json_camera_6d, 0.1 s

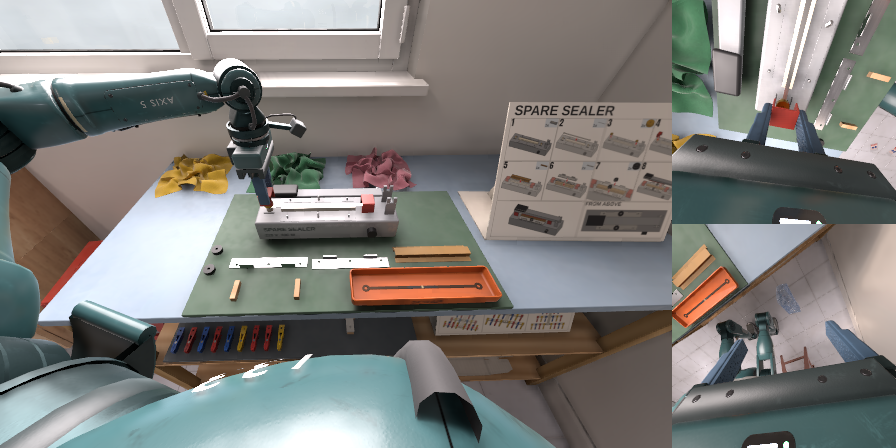R 419 19 169, -1 71 71, 95 22 -21, 110. L -151 -66 518, 0 70 71, 3 71 -70, 33. Base. Head 18 45. Camera 438, 0 -71 -71
{"right": {"position": [0.419, 0.019, 0.169], "rotation": [0.307, -0.672, 0.674, 0.952, 0.221, -0.213], "gripper": 0.110}, "left": {"position": [-0.151, -0.066, 0.518], "rotation": [1.000, -0.021, 0.018, 0.028, 0.710, -0.703], "gripper": 0.033}, "base": [0.000, 0.000, 0.000], "head": [0.313, 0.784]}

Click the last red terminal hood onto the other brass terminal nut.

{"right": {"position": [0.419, 0.019, 0.169], "rotation": [0.307, -0.672, 0.674, 0.952, 0.221, -0.213], "gripper": 0.110}, "left": {"position": [-0.152, -0.065, 0.521], "rotation": [1.000, -0.021, 0.018, 0.028, 0.704, -0.709], "gripper": 0.000}, "base": [0.000, 0.000, 0.000], "head": [0.312, 0.783]}
